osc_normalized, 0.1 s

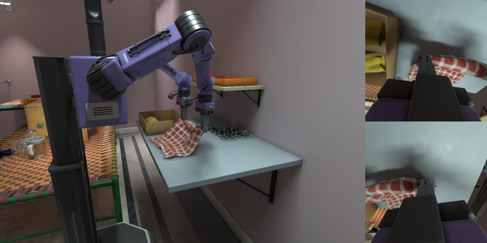R 483 -110 922, 1 0 -100, 7 -100 0, 3. L 463 98 921, 1 0 -100, 10 -100 0, 2. Base. Camera 57 -903 1191, 36 90 -26, 93 -37 -1

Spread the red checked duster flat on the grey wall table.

[-0.071, -0.006, 0.107, 0.000, -0.018, -0.014, 1.00, -0.059, -0.011, 0.108, -0.006, -0.010, -0.015, 1.00, 0.000, 0.000, 0.000]
